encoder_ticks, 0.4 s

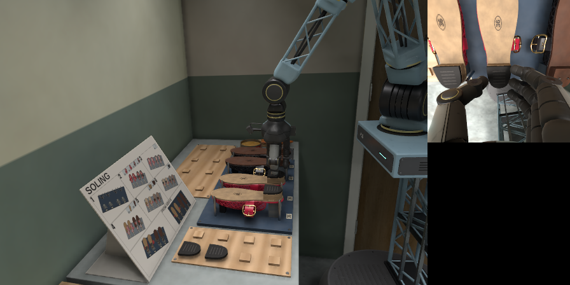R joints -46 24 -40 133 25 31 89, 506 81 130, -1 -4 -100, -21 -98 4, 43, tips 0 -35 176, 30 32 178, 0 32 178, -30 32 178. Torso joints 489. Camera 593 1146 604, 12 -94 -33, -99 -10 -6
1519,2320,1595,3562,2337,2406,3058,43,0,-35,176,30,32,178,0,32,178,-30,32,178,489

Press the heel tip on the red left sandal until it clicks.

1541,2317,1609,3559,2344,2405,3026,12,0,-10,170,30,15,175,0,15,175,-30,15,176,489
